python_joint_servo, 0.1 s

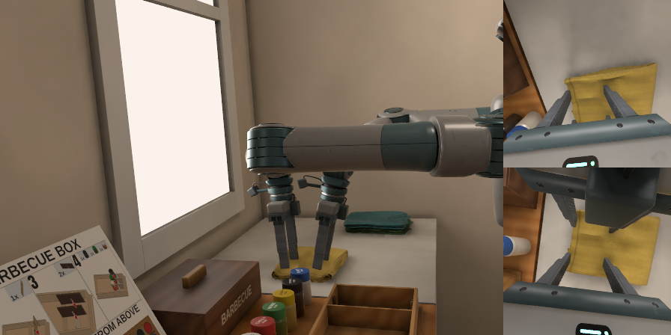R joints 93 -7 -102 92 80 -71 77, 530 212 823, 18 14 -97, 41 -91 -6, 80. L joints 95 40 -106 97 -84 80 79, 612 247 820, -9 2 -100, 40 -91 -5, 80. Torso joints 621. Base. Camera -270 1264 1258, 69 -71 -13, -72 -69 -8
right.servo_j([1.617, -0.120, -1.782, 1.598, 1.396, -1.240, 1.347])
right.gripper.move(0.080)
left.servo_j([1.659, 0.701, -1.854, 1.687, -1.474, 1.404, 1.375])
left.gripper.move(0.080)
torso.move(0.621)
base.move(0.000, 0.000, 0.000)

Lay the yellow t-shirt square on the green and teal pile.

right.servo_j([1.647, -0.105, -1.753, 1.609, 1.436, -1.272, 1.339])
left.servo_j([1.697, 0.713, -1.834, 1.687, -1.439, 1.443, 1.360])
